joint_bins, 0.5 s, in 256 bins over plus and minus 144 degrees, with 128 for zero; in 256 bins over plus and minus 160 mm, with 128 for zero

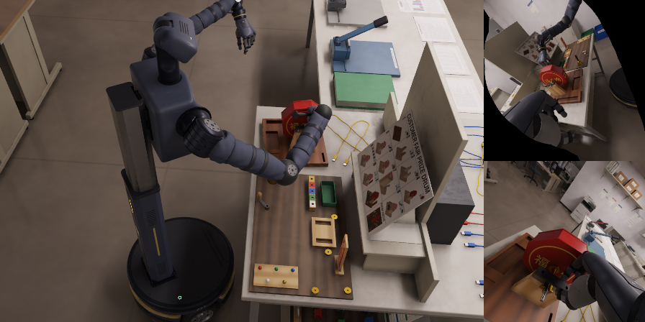R joints 52 22 -48 74 70 -62 -32, 631 -48 185, 7 10 -99, 43 89 12, 6, tips 15 32 124, 16 61 125, 7 45 64, -10 42 57, -22 41 52. L joints 68 53 -44 49 101 -105 -86, 553 446 297, -4 -4 -100, -9 100 -4, 15, tips 15 -26 124, 15 -69 126, 7 -44 74, -10 -40 66, -22 -39 59. Torso joints 759. Base. Camera -324 -1239 1535, 32 61 -73, 89 -45 2

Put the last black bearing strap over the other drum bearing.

129 127 128 126 130 127 125 0 128 128 128 128 128 128 128 128 128 128 128 128 128 128 128 128 128 128 128 128 128 128 40 128 128 128 128 128 128 128 128 128 128 128 128 128 128 128 128 128 128 128
